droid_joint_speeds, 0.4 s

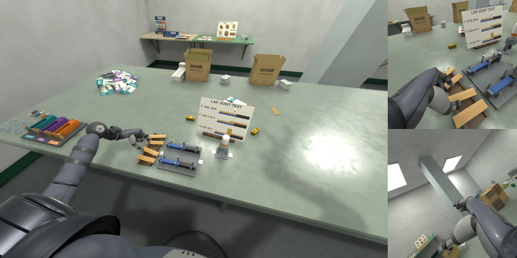R joints 96 47 -37 116 21 -90 114, 540 -278 716, 94 33 -2, 31 -88 37, 96, tips 15 -12 123, 21 106 124, 4 106 125, -13 107 122, -28 104 102. L joints -5 43 20 98 79 -74 -7, 455 399 61, -6 -49 -87, -99 12 0, 23, tips 15 -21 124, 16 -73 126, 6 -44 75, -10 -40 66, -21 -39 59. Torso joints 696. Base. Head 17 45. Camera 128 24 609, 67 21 -71, 30 -95 0

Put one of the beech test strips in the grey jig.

[0.00, 0.00, 0.00, 0.00, 0.00, 0.00, 0.00, 0.00, 0.000, 0.000, 0.000, 0.000, 0.000, 0.000, 0.000, 0.000, 0.000, 0.000, 0.000, 0.000, 0.000, 0.000, 0.000, -0.04, -0.10, -0.06, -0.06, -0.05, 0.10, -0.11, 0.76, 0.000, 0.000, 0.000, 0.000, 0.000, 0.000, 0.000, 0.000, 0.000, 0.000, 0.000, 0.000, 0.000, 0.000, 0.000, 0.000, 0.000, 0.000, 0.000, 0.00, 0.00]
